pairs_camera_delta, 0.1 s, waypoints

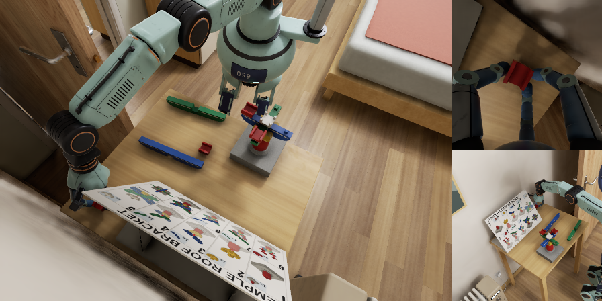R -357 138 682, -17 70 70, -90 -41 18, 29, tips 0 -36 146, 13 9 146, -14 9 146. Camera 709, 5 -50 -87

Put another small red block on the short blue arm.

position x=+1 y=-16 z=-27 rotation rx=-0.2 ry=-0.3 rz=-0.1 grip=-15 thumb thumb_x=+0 thumb_y=+12 thumb_z=-3 index index_x=-2 index_y=-8 index_z=-3 middle middle_x=+2 middle_y=-7 middle_z=-2
